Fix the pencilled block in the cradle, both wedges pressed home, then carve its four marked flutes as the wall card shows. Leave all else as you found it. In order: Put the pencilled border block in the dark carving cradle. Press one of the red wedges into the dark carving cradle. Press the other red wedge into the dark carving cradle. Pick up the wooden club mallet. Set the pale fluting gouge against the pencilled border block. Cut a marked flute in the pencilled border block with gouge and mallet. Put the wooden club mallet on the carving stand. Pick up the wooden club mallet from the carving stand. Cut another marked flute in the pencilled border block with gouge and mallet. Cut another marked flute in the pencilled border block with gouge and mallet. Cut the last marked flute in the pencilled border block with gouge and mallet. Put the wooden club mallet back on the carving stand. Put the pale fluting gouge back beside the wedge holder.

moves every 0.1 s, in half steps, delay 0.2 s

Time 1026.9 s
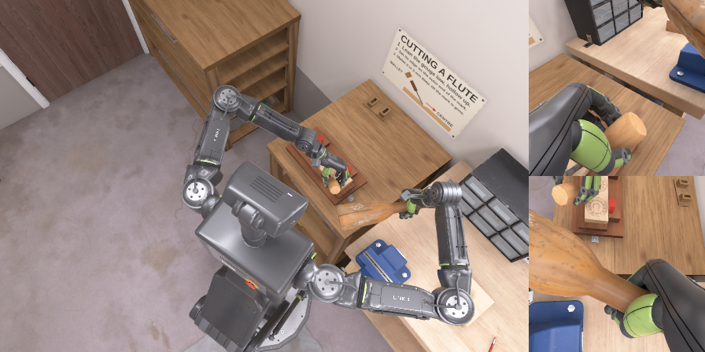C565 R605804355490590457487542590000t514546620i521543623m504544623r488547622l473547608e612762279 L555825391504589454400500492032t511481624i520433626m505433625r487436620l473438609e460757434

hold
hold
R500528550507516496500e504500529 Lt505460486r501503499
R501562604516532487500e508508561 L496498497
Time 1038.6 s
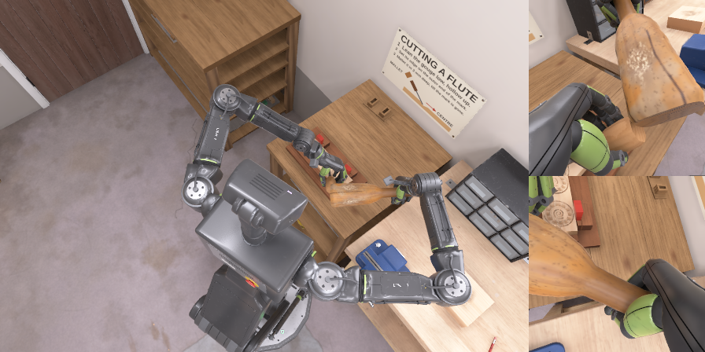C565 R604813368491592463504537593000t514546620i521543623m504545624r488547622l473548608e613764289 L553827391504589454400500492032t507481624i521435625m505434625r488434621l473438609e460757434

Ri496470478 Li499523492m500510497r500504499
hold
hold
R497494499 Lt505460486i500524491m500510496
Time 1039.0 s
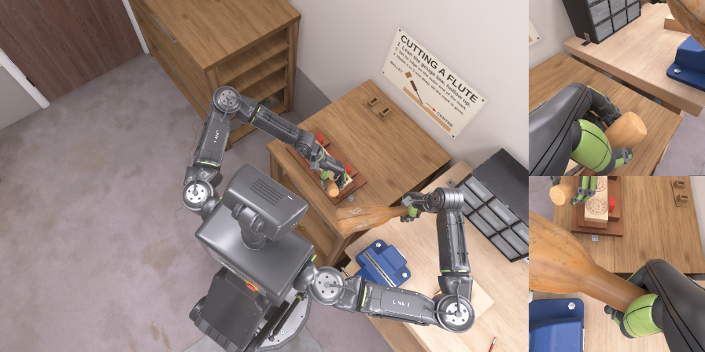C565 R605805352490591459487540591000t514547620i521543623m504545624r488547622l473547608e611762276 L553827389503589455400500492032t513481624i520433626m505434625r488436621l473438609e460757434

hold
hold
L497496495
L497498495
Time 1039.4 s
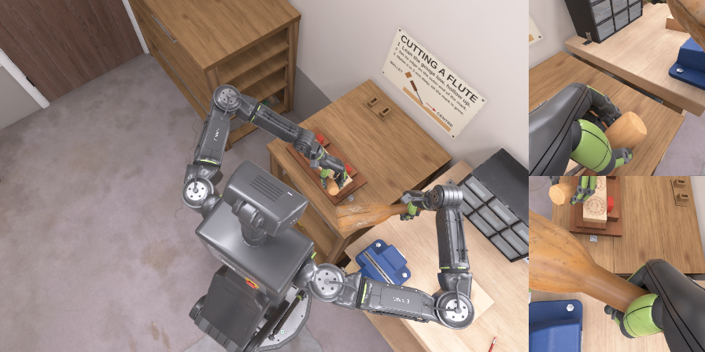C565 R605805353490591459488540591000t514547620i521543623m504545624r488547622l473547608e611762276 L553827390504589454400500492032t513481624i521433626m504434625r488436621l473438609e460757434

hold
hold
hold
L496496497t504460486
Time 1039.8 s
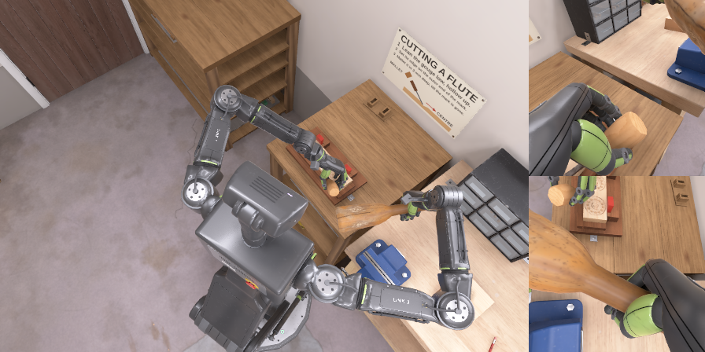C565 R605805353490591459488540591000t514547620i521543623m504545624r488547622l473547608e611762276 L553827389503589454400500492032t512481624i521433626m504434625r488436621l473438609e460757434

hold
R499492503500498504500 L497494499500498500500
R504492507500496504500 L500490500
R512492514500492504500 L504488500500494500500
R520490521499488503500 L510486501500490500500
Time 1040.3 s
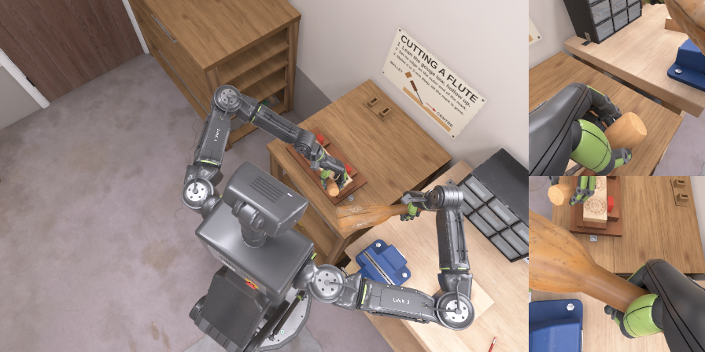C565 R606805353491591459487540591000t514546620i521543623m504545624r488547622l473547608e611762277 L553827389504589454400499491032t511481624i521433626m504434625r488436621l473438609e461756434

R527488529501486502500e505488538 L514488501499488498500
R531486536501484502500 L517488502499486498500
R532486542500482500500 L518488504500484500500e523468488
R534486546500478500500 L519488506500482500500e525472487
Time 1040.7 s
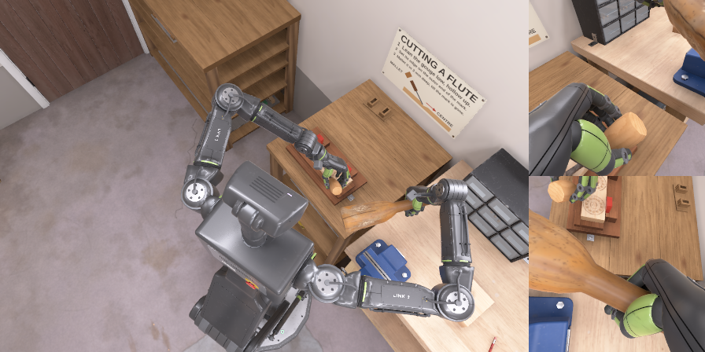C565 R611804358495591458481540589000t514546620i521543623m504545624r488547622l473547608e612761282 L556825390507589454401500485032t511481624i521433626m504433625r488436621l473438609e462753433

R536484549502478499500 L521490505499482498500e520486491
R533484553502476499500 L522492506499480498500e514502497
R529484555502476499500 L520494507499480498500e513514500
R529484557500476500500 L521494509499480498500
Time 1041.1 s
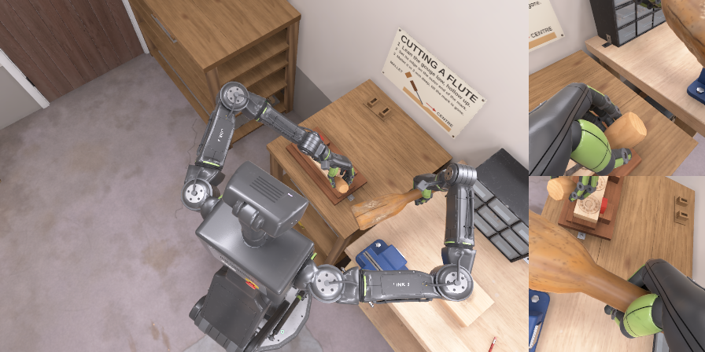C565 R619802368504591459469541586000t514546620i521543623m504545624r488547622l473547608e612759294 L561823391513588455404500472032t511481624i521433626m504433625r488436621l473438609e467748431

R526482556500478500500 L520496512499480498500
R522484554502478499500 L519498510500480500500
R518486550502480499500 L516500509500482500500
R515486544500482500500 L514500509499484498500
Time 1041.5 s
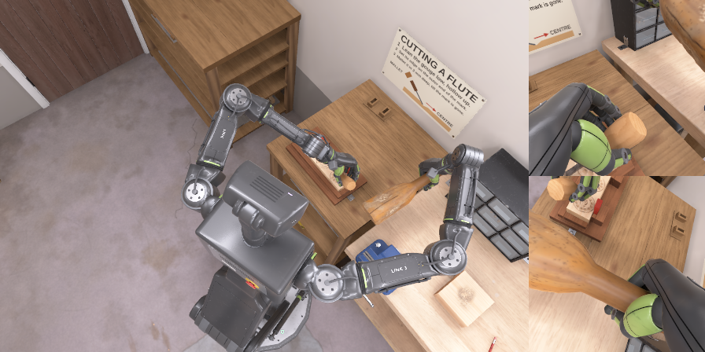C565 R627800380514591461455541580000t514546620i521543623m504545624r488547622l473547608e610757310 L567822393520588457409500459032t511481624i521433626m504433625r488436621l473438609e469752431

R509486538500484500500 L511500508499486498500
R504486532501486502500 L507502508500490500500
R500490521499490503500 L505504504500492500500
R499492510 L501504502
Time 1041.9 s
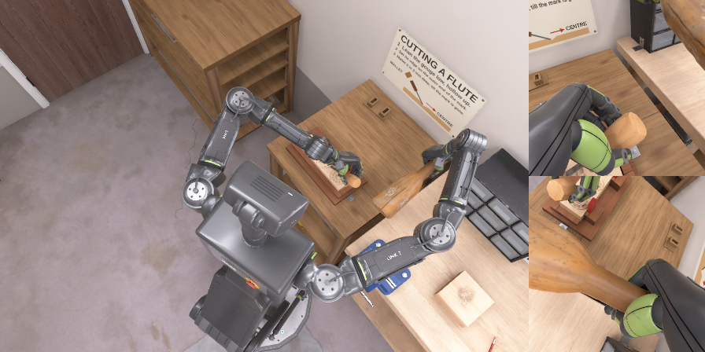C565 R632799391522591466446541574000t514546620i521543623m504545624r488547622l473547608e606756324 L571823396525588459415500448032t511481624i521433626m504433625r488436621l473438609e471756431

R496492502496498502500 L498502501
R493492499
Lt504460486
R491494496496500505500
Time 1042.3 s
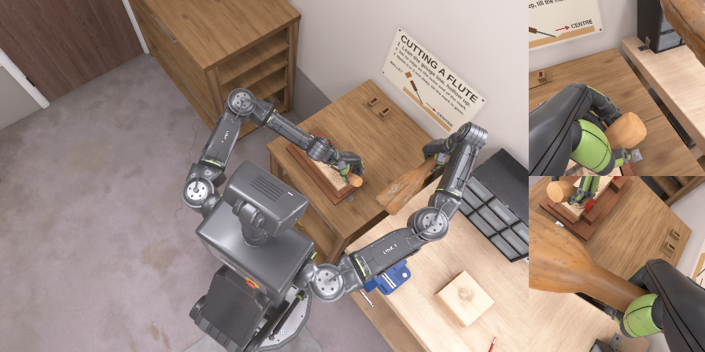C565 R633798395524591467443541571000t514546620i521543623m504545624r488547622l473547608e603755330 L572824397527588460417500445032t511481624i521433626m504433625r488436621l473438609e472757431

hold
hold
hold
hold
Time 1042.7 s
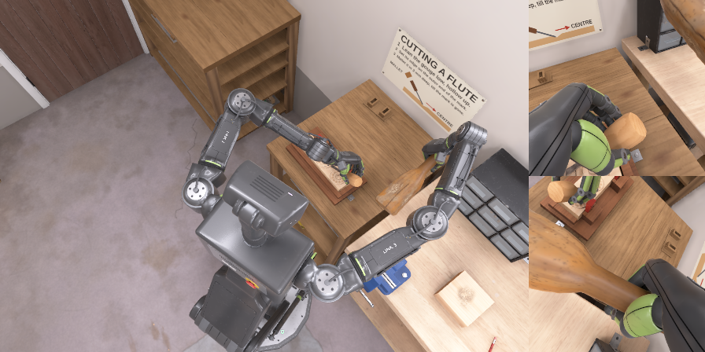C565 R633798395524591467443541571000t514546620i521543623m504545624r488547622l473547608e602755331 L572824397527588460417500445032t510480624i521433626m504433625r488435621l473438609e472758431

hold
R490496499 L496498502
L496498505
hold
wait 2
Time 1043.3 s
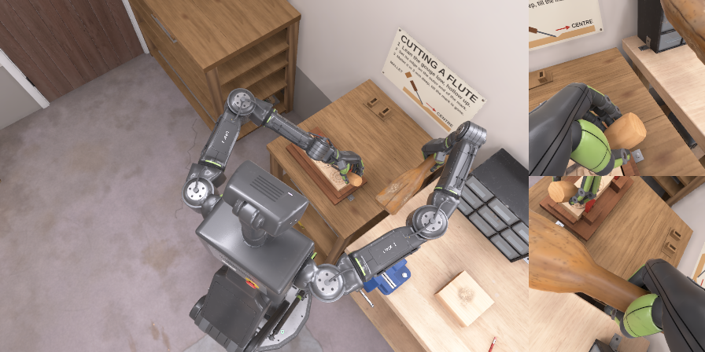C565 R633798395524591467443541571000t514546620i521543623m504545624r488547622l473547608e602755331 L572824398527588460417500445032t510480624i521433626m504433625r488435621l473438609e471758431

L496496497501496502500
L497498499503492505500
L497500499504492507500
L498502501502492508500
L497506499t507460486m501511495
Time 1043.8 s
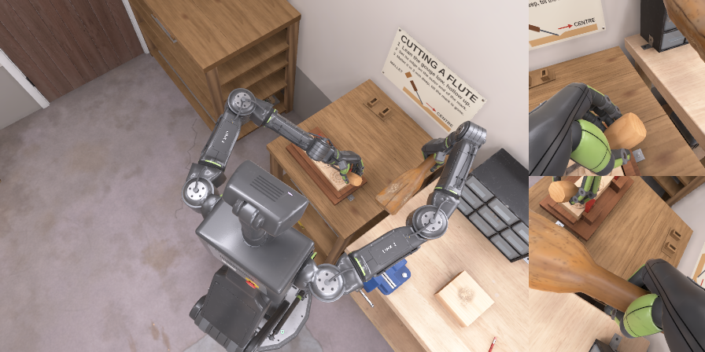C565 R633798395524591467443541571000t514546620i521543623m504545624r488547622l473547608e602755331 L572824398526588461418499443032t510480624i521433626m504433625r488435621l473438609e472757431

L497506499
L495504498e504498498
hold
hold
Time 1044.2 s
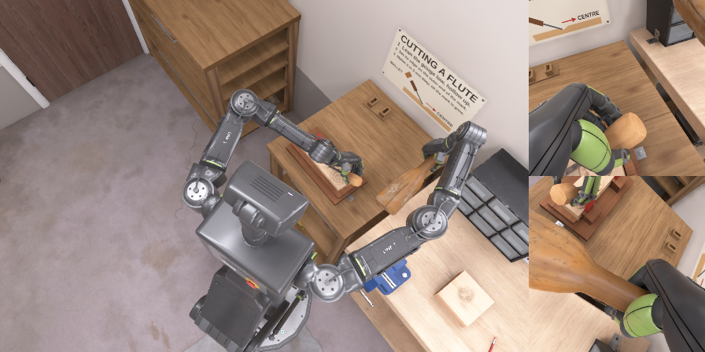C565 R633798395524591467443541571000t514546620i521543623m504545624r488547622l473547608e602755331 L573826398524590463420497440032t510480624i521433626m505433625r488435621l473438609e474757430

hold
L497494499498502501500
L496492502496506500500
L496496502
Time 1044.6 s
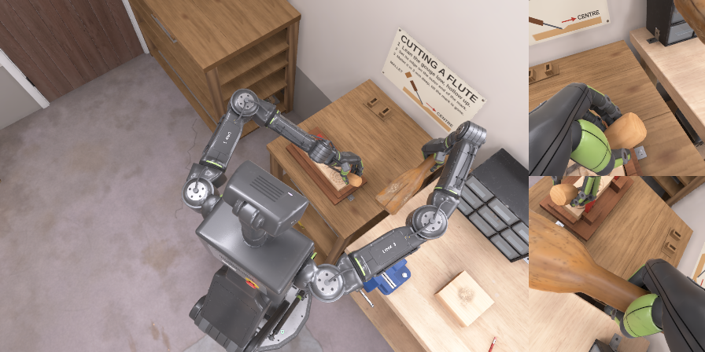C565 R633798395524591467443541571000t514546620i521543623m504545624r488547622l473547608e602755331 L572826398524590463420497440032t511480624i521433626m506433625r488435621l473438609e474756430

L496500500
hold
hold
hold
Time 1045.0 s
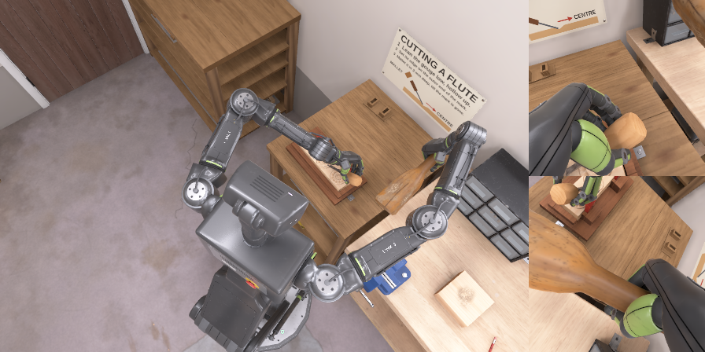C565 R633798395524591467443541571000t514546620i521543623m504545624r488547622l473547608e602755331 L572826398523589461419495442032t511480624i521433626m506433625r488435621l473438609e474756430

R494502510500502500500
R493510524504504498500
R482516530504508498500
R474516528504512500500
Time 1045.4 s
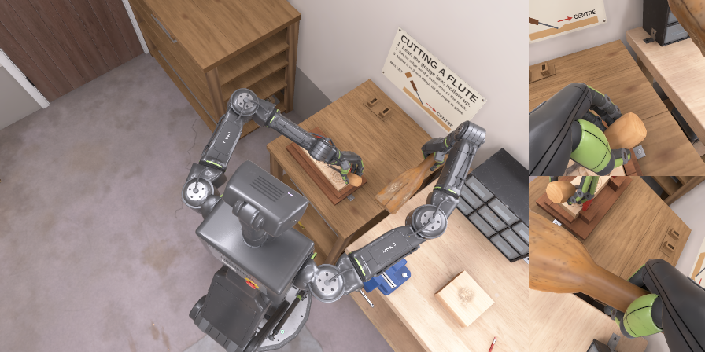C565 R633799397526591468444541572000t514546620i521543623m504545624r488547622l473547608e602755332 L572826398523589461419495442032t511480624i521433626m506433625r488435621l473438609e474756430

R474514523505510502500
R479510516504508503500
R484504509500506504500
R487500505
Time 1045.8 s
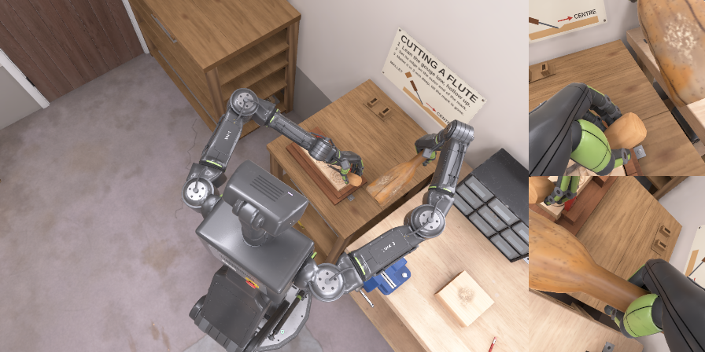C565 R630804404526592471450538578000t514546620i521543622m504545624r488547622l473547608e602758332 L572826398523589461419495442032t511480624i521433626m506433625r488435621l473438609e474756430

hold
R492494498499500503500
Lt508460486i499524491m499511496
hold
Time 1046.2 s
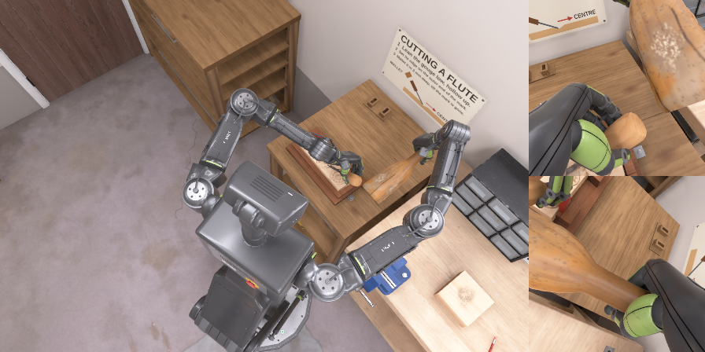C565 R629805406525592471452538579000t514546620i521543622m504545624r488547622l473547608e602759333 L572826398523589461419495442032t511480624i521433626m506433625r488435621l473438609e474756430

R494490494497500506500
R499478485493498508500
R502464474490496510500
R509460466490492510500
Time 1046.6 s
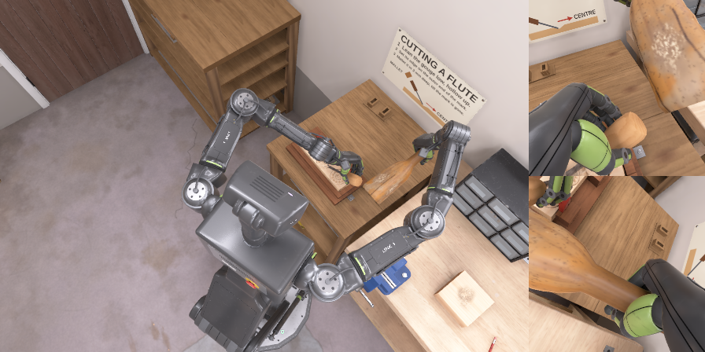C565 R629805405525592471451538579000t514547620i521543622m504545624r488547622l473547608e602759332 L572826398523589461419495442032t512481624i521433626m504433625r488436621l473438609e474756430

R514464463489490508500
R512474467490490507500
R503480476492492507500
R497486486 Lt505460486
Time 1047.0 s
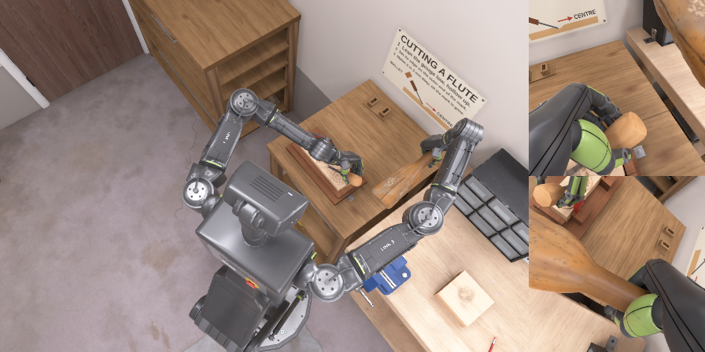C565 R633798399524591467446540574000t514546620i521543622m504545624r488547622l473547608e600756334 L572826398523589461419495442032t512481624i521433626m504433625r488436621l473438609e474756430

R491492491
hold
hold
hold
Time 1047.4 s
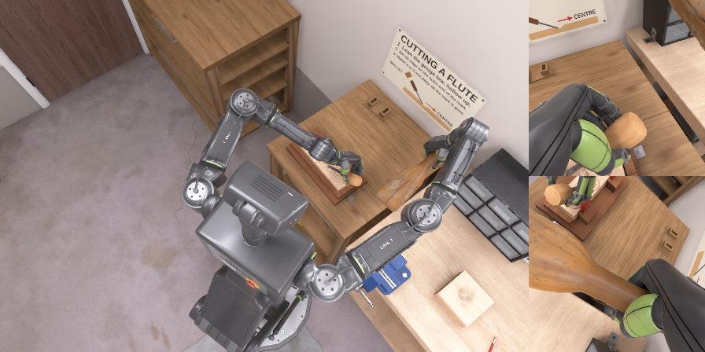C565 R634797397524591467443541572000t514547620i521543622m504545624r488547622l473547608e599754336 L572826398523589461419495442032t511481624i521433626m504433625r488436621l473438609e474756430

hold
R489496492
R489496492496500502500
R489496492
hold
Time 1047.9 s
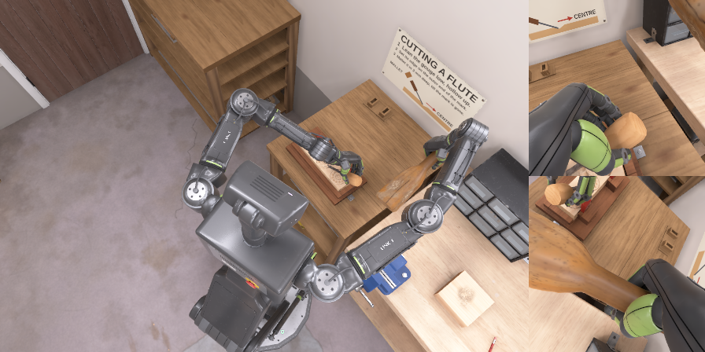C565 R634797397524591466444541572000t514547620i521543622m504545624r488547622l473547608e600755335 L572826398523589461419495442032t511481624i521433626m504433625r488436621l473438609e474756430

hold
hold
L498492501
L498488501
L498494501
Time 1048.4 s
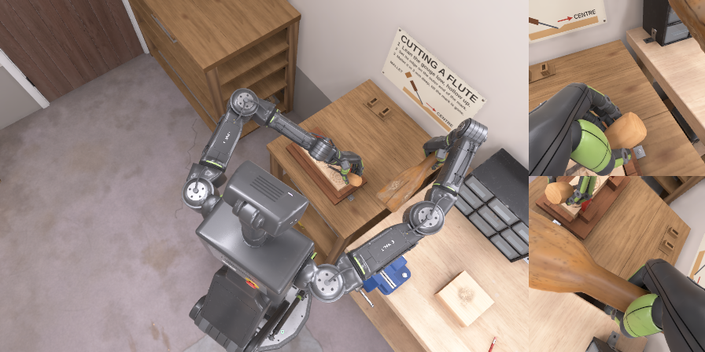C565 R634797397525591466444542572000t514547620i521543622m504545624r488547622l473547608e600755334 L572826398523589461419495442032t511481624i521433626m504433625r488436621l473438609e474756430

L497504499
hold
hold
hold
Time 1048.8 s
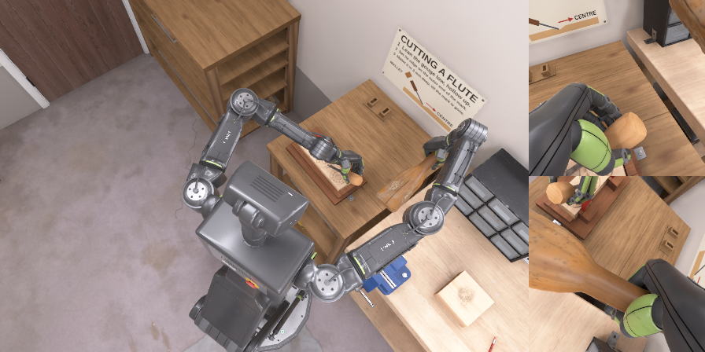C565 R634797397525591466444542572000t514547620i521543622m504545624r488547622l473547608e600755334 L573826399523589461419495442032t511481624i521433626m504433625r488436621l473438609e474756430

L495492498
L495490498
L496494500
L496502500
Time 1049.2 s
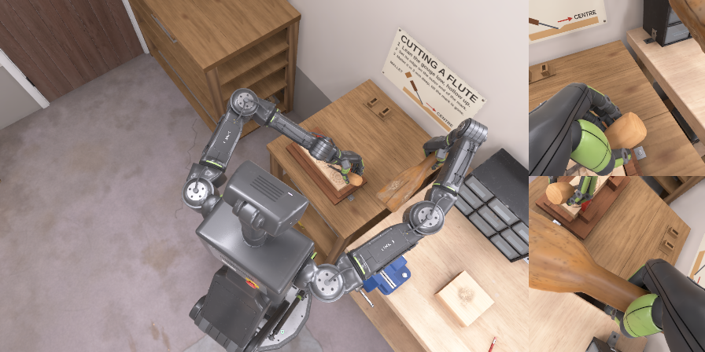C565 R634797397525591466444542572000t514547620i521543622m504545624r488547622l473547608e600755334 L573826398523589461419495442032t511481624i521433626m504433625r488436621l473438609e474756430

hold
L497500499
hold
hold
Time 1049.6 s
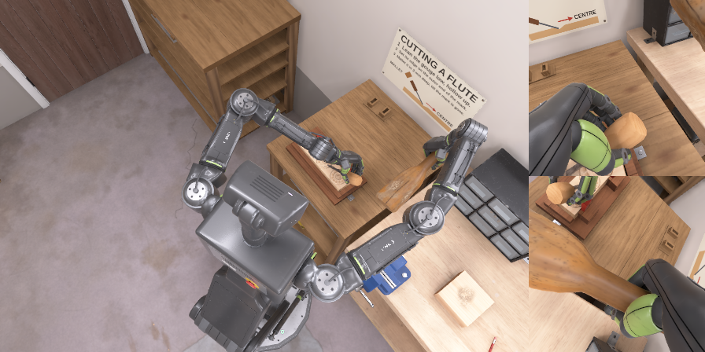C565 R634797397525591466444542572000t514547620i521543622m504545624r488547622l473547608e600755334 L573826399523589461419495442032t511481624i521433626m504433625r488436621l473438609e474756430

L496500497
hold
L495500498
hold
hold
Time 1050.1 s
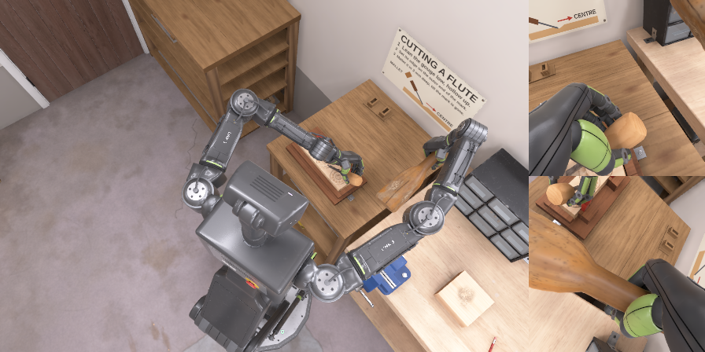C565 R634797397525591466444542572000t514547620i521543622m504545624r488547622l473547608e600755334 L573827399523589461419495442032t511481624i521433626m504433625r488436621l473438609e474756430

hold
L498496496496506505500
L500496496493510508500
L500498496497508506500
L496500497
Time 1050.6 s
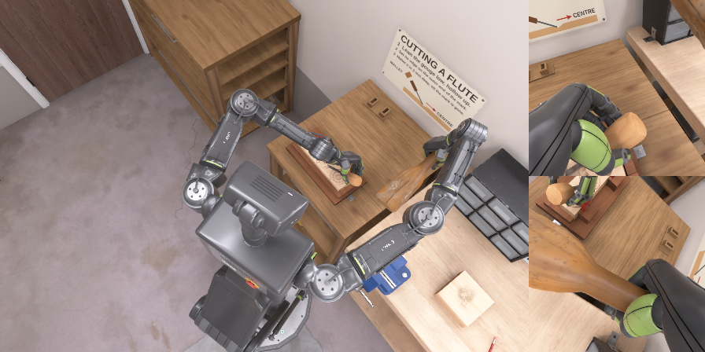C565 R634797397525591466444542572000t514547620i521543622m504545624r488547622l473547608e600755334 L573827398521589459418493443032t511481624i521433626m504433625r488436621l473438609e474756430

L496500500
Lt504460486m501511496
hold
hold
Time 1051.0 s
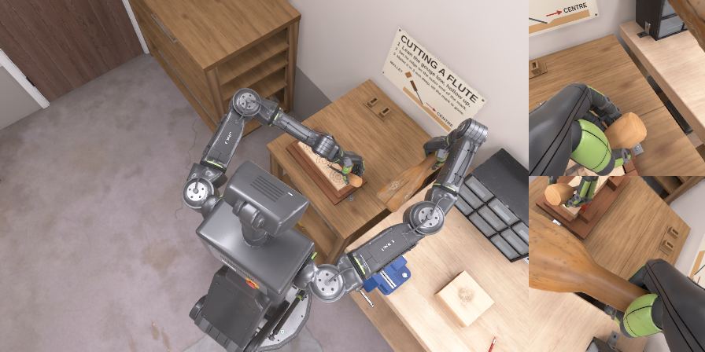C565 R634797397525591466444542572000t514547620i521543622m504545624r488547622l473547608e600755334 L573827398517589457416490446032t511481624i521433626m504433625r488436621l473438609e476754429

R463530536506516503500e507516492 L496498497
R435566578516530500500e510534493
R420580600521538500500e498542508 L499500498
R432566584516532500500e491538516
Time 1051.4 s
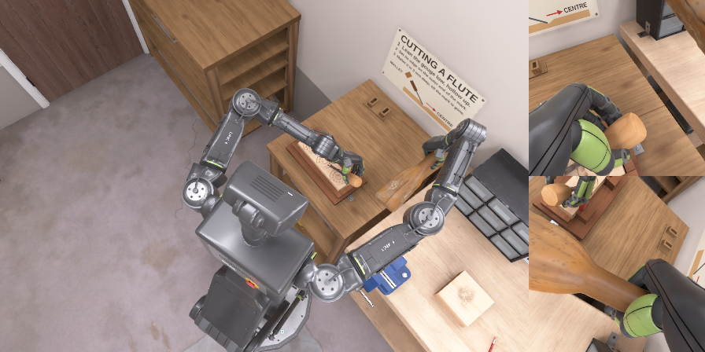C565 R632799399524592468447540575000t514546620i521542622m504545624r488547622l473547608e601756333 L573827398517589457416490446032t510480624i521433626m506433625r488435621l473438609e476754429

R494492497498500505500t515535477e496502505 Lt509460487m500510496
R562414405480468509500t515537476i496473480e498462496 Lt515460487i499520492
R581400381476464511500t515535477i496472479e493454499 Lt517459487
R543442424485478510500i496471479e486474512
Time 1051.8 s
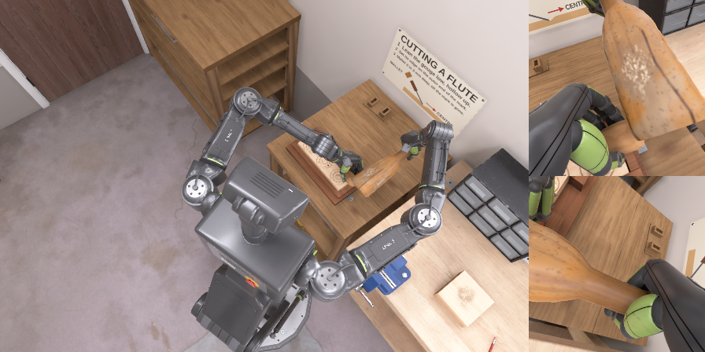C565 R622811412521594473457534584000t514546620i521541622m504545624r488547622l472548609e602761334 L572828399517589457416490446031t503481623i521436625m506433625r488432621l473438609e476754429

R506478478i496470478e483490518
Re484496517 Lt506460485i500524491r500504499
Re486498517
R491494496e489500513 Lt504460486
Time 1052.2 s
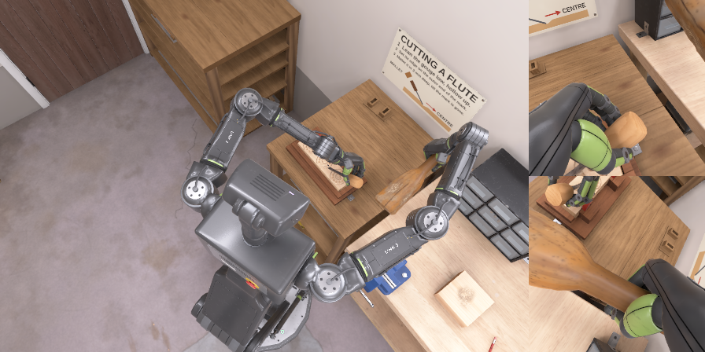C565 R635798396524592468443540572000t514547620i521543623m504545624r488547622l473547608e602755332 L573827397517589457416490446033t514480625i520433626m506434625r488437621l473438609e477753429

Re488500511
R495494491496500505500e487500514
Re486498517
Re486498517
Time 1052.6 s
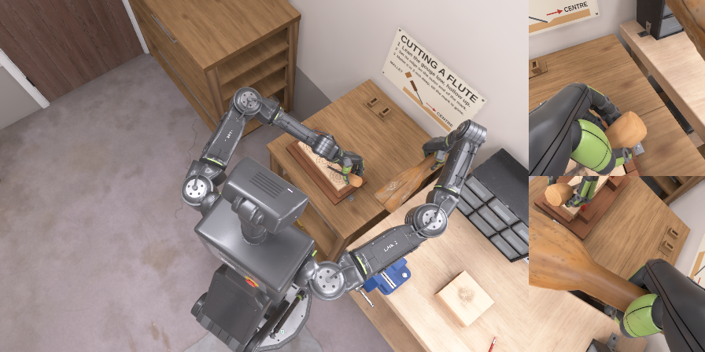C565 R634798397525591468444541572000t514547620i521543623m504545624r488547622l473547608e602755332 L573828398517589457416490446032t513480625i520433626m506433625r488437621l473438609e476753429

R490488499 L494492501
Lt504460486
R492492498497500504500 L494490497
R496496500500502500500 L492486493500502500500
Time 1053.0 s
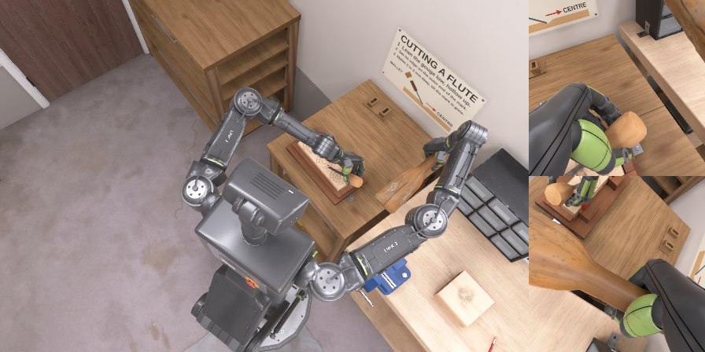C565 R634798397525591467443541572000t514547620i521543623m504545624r488547622l473547608e602755333 L573827398517589457416490446032t513480625i520433626m506433625r488436621l473438609e476753429

R501498506503506494500 L490476490502504499500
R508500514508510485500 L486466487502506499500
R512502523511512478500 L484460483504510500500
R516504530514514475500 L481460478506518499500
